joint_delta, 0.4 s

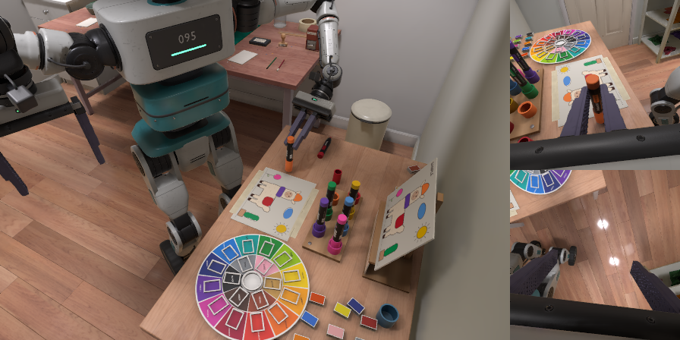R joints -2 114 22 115 -60 96 -149, 336 -381 337, 0 0 -100, 0 -100 0, 128. L joints 77 90 -114 121 -29 31 -101, 344 202 117, 25 -83 -50, -96 -29 0, 19. Torso joints 376. Base. Camera 912 -332 759, -59 41 -70, 59 81 -2

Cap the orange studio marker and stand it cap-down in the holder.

R500499499501499500501500 L539447563442469521633481 B500500500
